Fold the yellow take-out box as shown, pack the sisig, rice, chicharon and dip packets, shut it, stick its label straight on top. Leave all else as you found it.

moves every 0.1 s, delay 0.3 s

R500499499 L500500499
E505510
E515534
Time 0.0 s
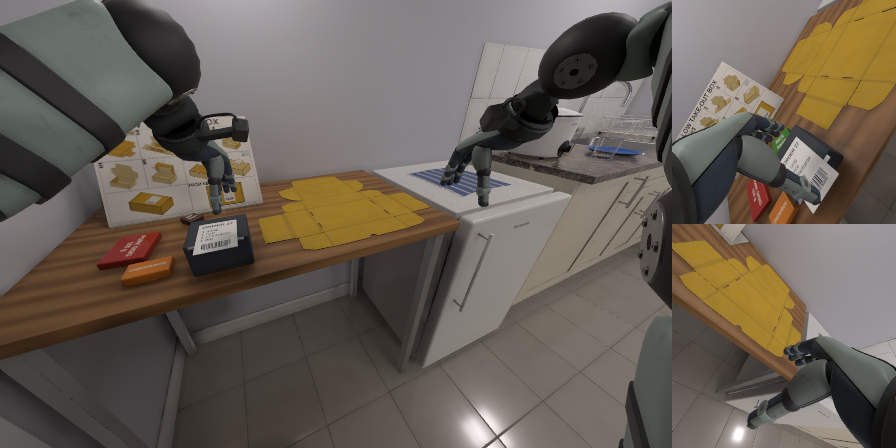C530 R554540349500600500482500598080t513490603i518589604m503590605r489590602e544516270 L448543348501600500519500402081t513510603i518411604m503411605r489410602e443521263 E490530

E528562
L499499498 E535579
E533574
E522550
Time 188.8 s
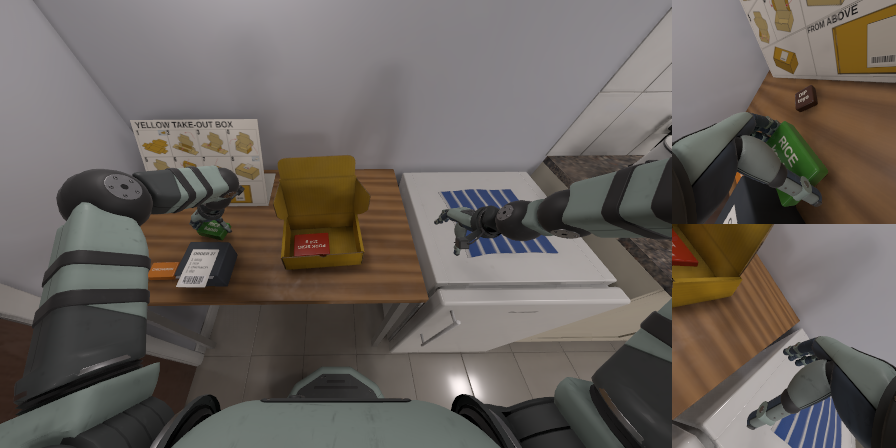C552 R570624338501600500482500598080t513489603i518588605m504590606r489590603e577518274 L400649363500600500597500475081t513512603i518411604m503414605r489415602e420561305 E500552

L523467485499505498500
L530467480498514498500
L532476477497522497500
L534484476497526496500e484478481
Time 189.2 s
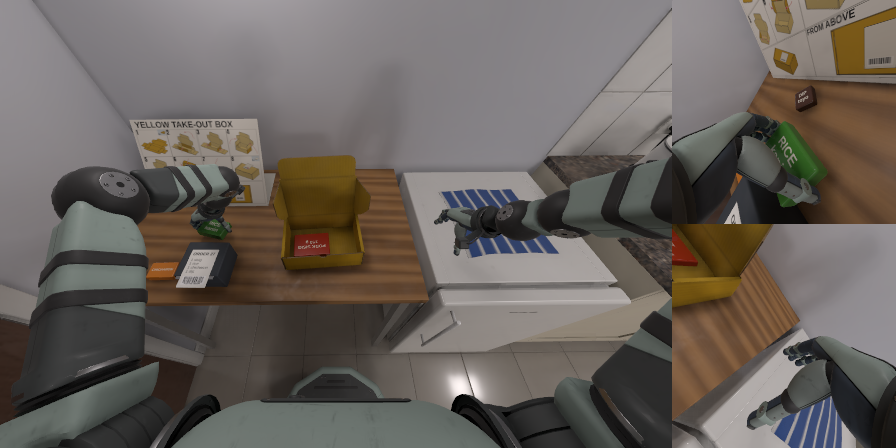C552 R570624338501600500482500598080t513489603i518588605m504590606r489590603e577518273 L404644361501600500596499473081t513510603i518411604m503414605r489415602e420554301 E500552

L535489477497527496500e485484483
L537492477497527497500t499492502i499505501m501505500e490487486
L540494477497527498500e495489489
L542495477498527498500
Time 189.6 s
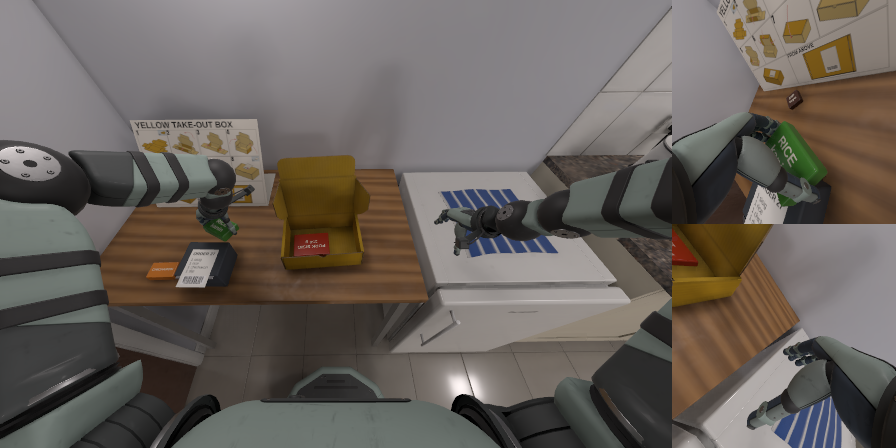C552 R570624338500600500482500598080t513489603i518588605m504590606r489590603e577518274 L418635352504600495582494443081t513509603i518411604m503414605r489415602e413543293 E500552

L544497478498527498500
L544499478498528498500
L545499479499527498500
L545500482499523498500
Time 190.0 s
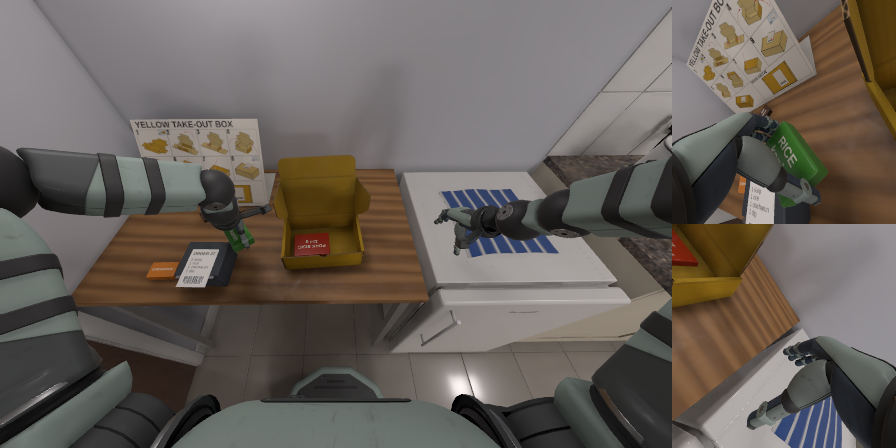C552 R570624338500600500482500598080t513489603i518588605m504590606r489590603e577518274 L436632342504599490551489415081t513511603i517412604m504415605r489415602e412538289 E500552

L546501487500519498500
L548502498502511499500e530503517
L549502509503504500500
L550502516504500500500
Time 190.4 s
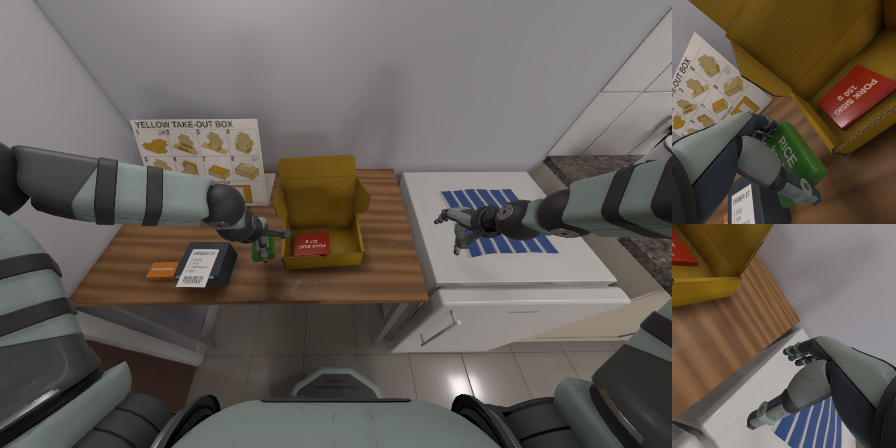C552 R570624338501600500482500598080t513489603i518588605m504590606r489590603e577518274 L453632335501599487519487403081t513511603i517413604m504415605r489415602e415536290 E500552

L549502518504499500500i501502501m500504501
L548501518504500500500
L547501518505500500500
L546500519505500500500
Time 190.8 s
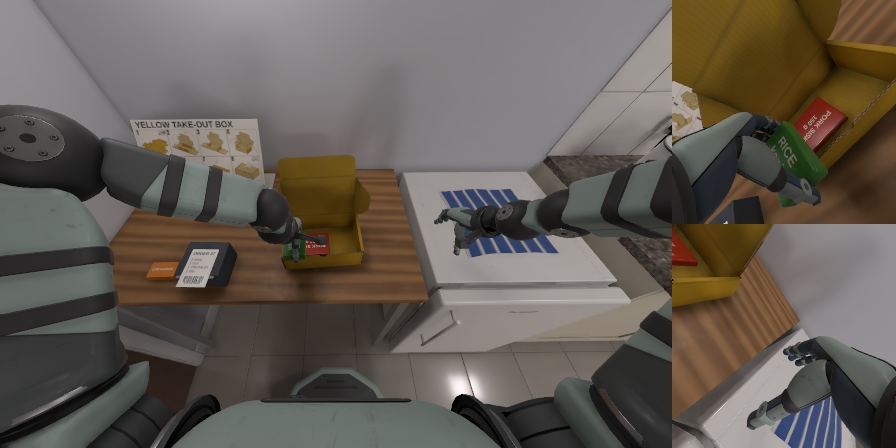C552 R570624338501600500482500598080t513489603i518588605m504590606r489590603e576518274 L477634339500600492509492401081t512511603i517413604m504415605r489415602e437538299 E500552

L543502519504500500500
L529517520503500500500
L512533519
L501544513e509538514
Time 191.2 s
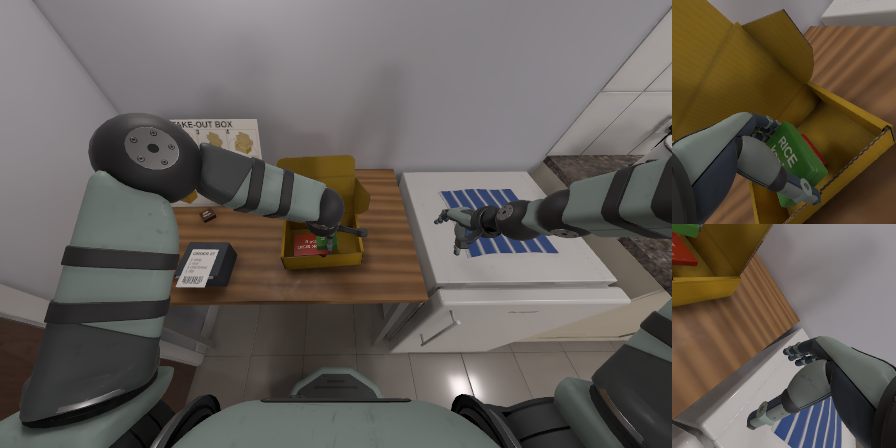C552 R570624338501600500482500598080t513489603i518588605m504590606r489590603e576518274 L498635348500600498509498400081t513511603i518412604m504415606r489415602e457543301 E500552

L497546506
L497532501
L499515499
L499507498
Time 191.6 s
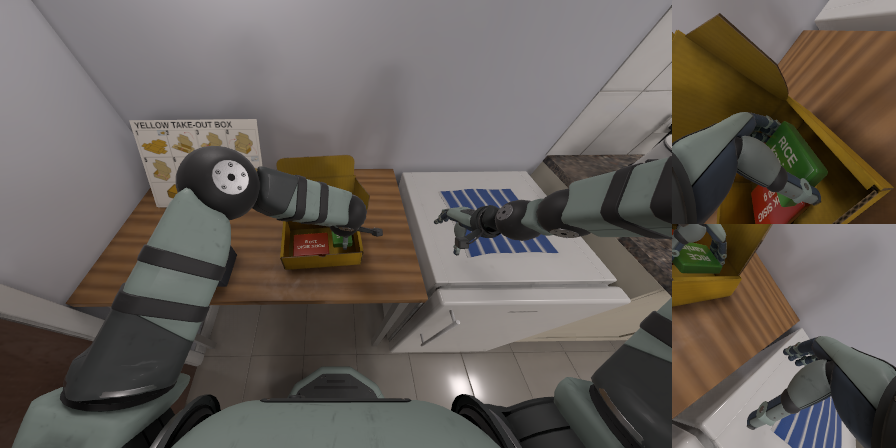C552 R570624338500600500482500598080t513489603i518588605m504590606r489590603e576518274 L504651355500600499509499400081t513511603i518412604m504415606r489415602e462558306 E500552

L499506498t499494502m500503500r501503501
L499503499t500498501i500501500m500501500r500501500
Lt500499500i500499500m500499500r500499500
Lt500499500i500499499
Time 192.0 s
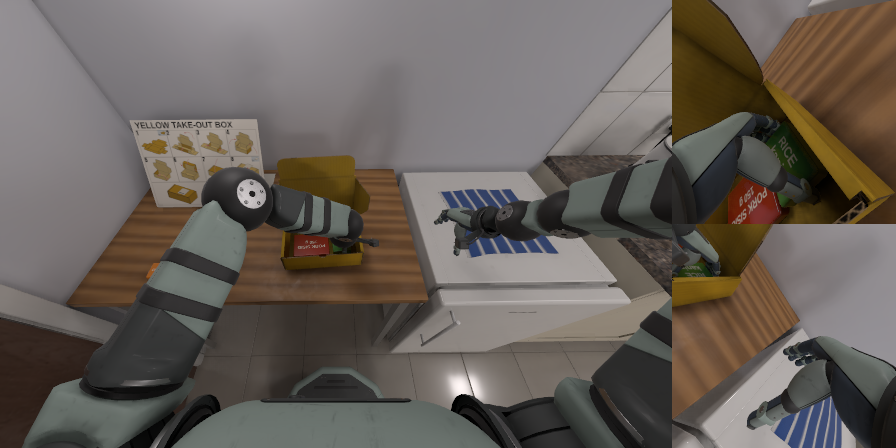C552 R570624338500600500482500598080t513489603i518588605m504590606r489590603e576518274 L503658355500600499509499400081t512511603i518412604m504415606r489415602e464563307 E500552

L499501499i500499499m500499500r500499500
Lt500501500i500499499m500499500r500499500
Lt500502499i500496498m500497499r500497500
Lt500506497i500492496m500493497r500491497
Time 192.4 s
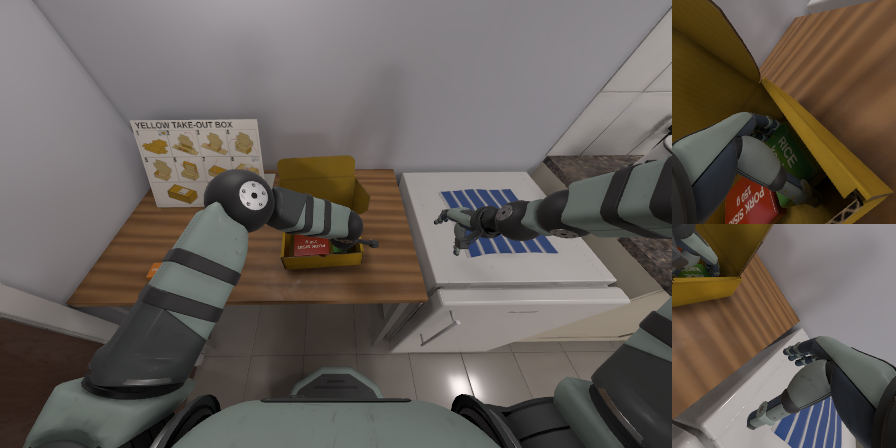C552 R570624338500600500482500598080t513489603i518588605m504590606r489590603e576518274 L504659356500600500509500400081t513513602i518411603m503414606r489414602e464563307 E500552

Lt500507496i500491495m500491496r500490496
hold
Lt500502499i500498499
L499499499t500498501
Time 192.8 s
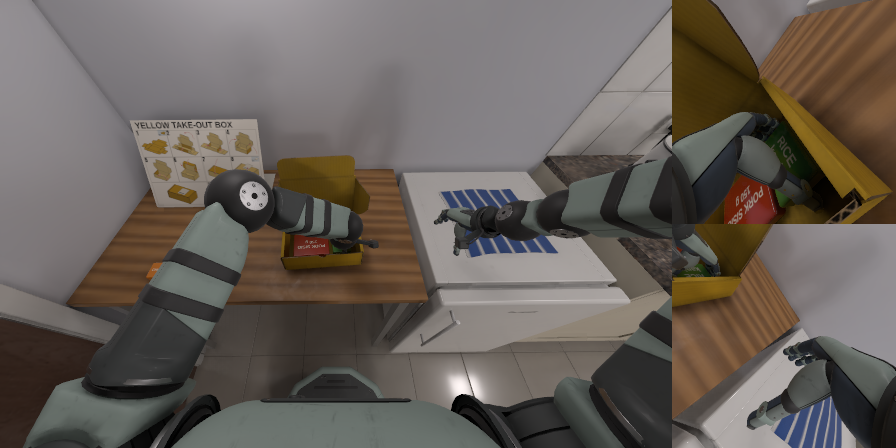C552 R570624338500600500482500598080t513489603i518588605m504590606r489590603e576518274 L504659356500600499509499400081t512517600i518407601m503411604r489410602e464563307 E500552

Li500502501
Lt500497501i500502502
L499497499i500503502
L499488499
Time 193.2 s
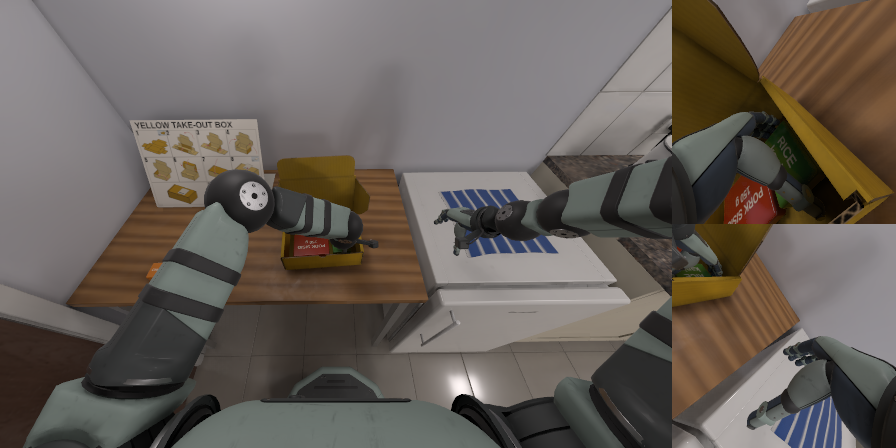C552 R570624338500600500482500598080t513489603i518588605m504590606r489590603e576518274 L504659355500600499509499400081t512520599i518401598m503404601r489403598e464563307 E500552

L499481499
L499485499
hold
hold
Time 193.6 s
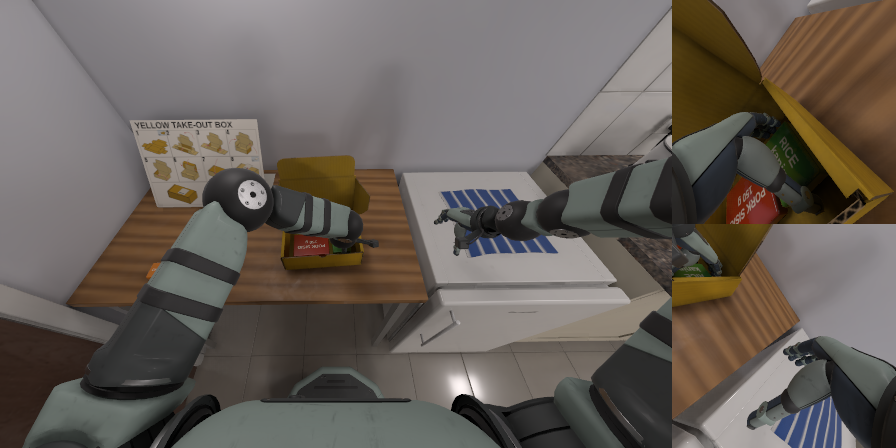C552 R570624338500600500482500598080t513489603i518588605m504590606r489590603e576518274 L504657355500600499509499400081t512518600i518404600m503404601r489403598e463561307 E500552

hold
hold
hold
L498499498
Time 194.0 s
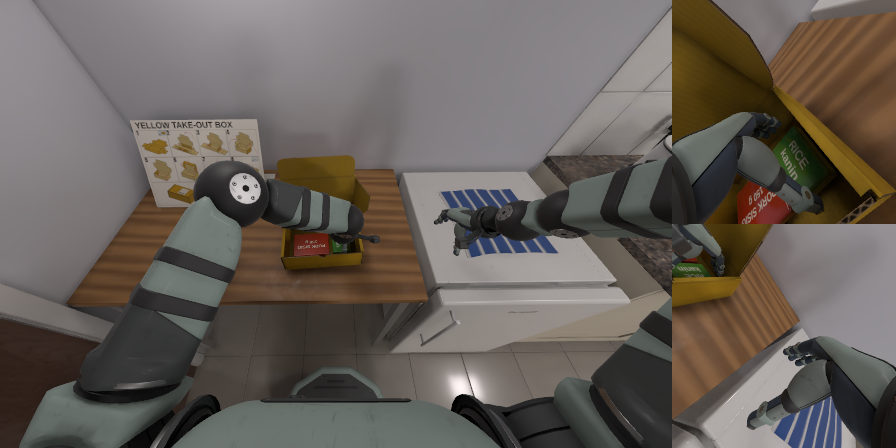C552 R570624338500600500482500598080t513489603i518588605m504590606r489590603e576518274 L504653356500600500509500400081t512517600i518404600m503404601r489403598e463559307 E500552

hold
L498499499
hold
hold
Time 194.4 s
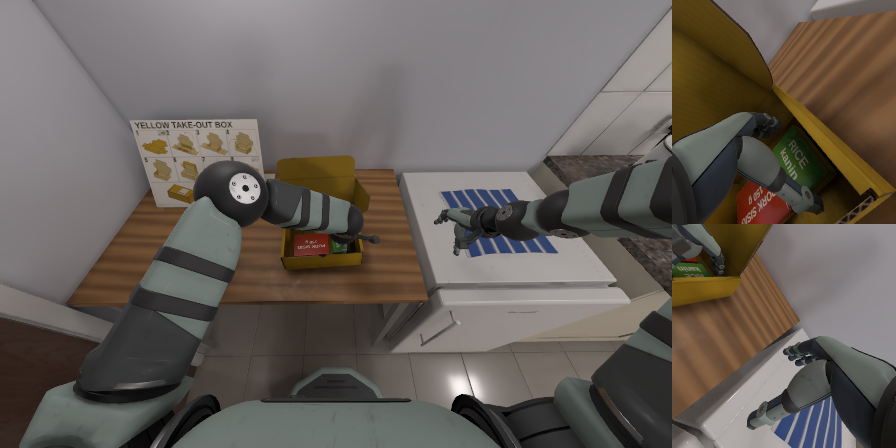C552 R570624338500600500482500598080t513489603i518588605m504590606r489590603e576518274 L503653355500600500509500400081t512517600i518404600m503404601r489403598e463559306 E500552

L499478497
L497458494t500497501i500502501m500501501r500502501
L485460488t500493503i500505503m500505503r500505503
L471474482498500500500t500491504i500508504m500508504r500508504
L461484480497500499500t500490504i500510504m500511503r500510503
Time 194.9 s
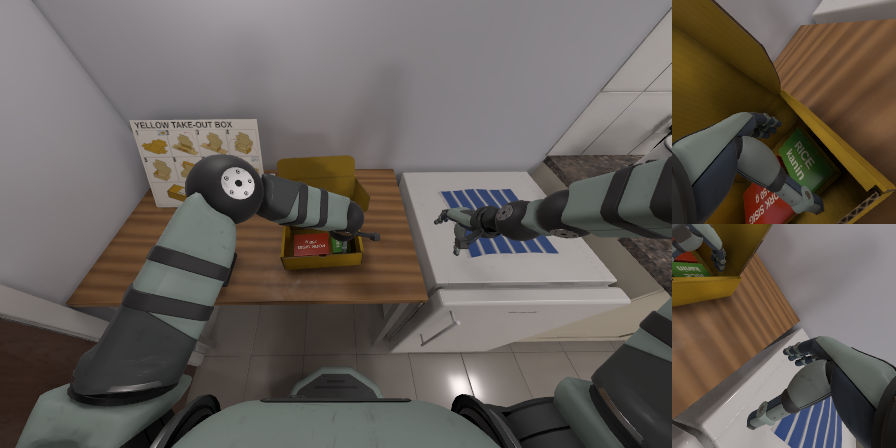C552 R570624338500600500482500598080t513489603i518588605m504590606r489590603e576518273 L503645354500600500509500400081t512517600i518405601m503404602r489403598e461552304 E500552

R498499500500500500500 L456488479496500499500t500491502i500511502m500511501r500511501
L454491478496500500500t500501500i500499500m500499500r500504500e455487492
L454493478496500500500t500496501i500500501m500499500r500503500
R500499498 L453495479496500500500t500504499i500503500m500503500r500502500
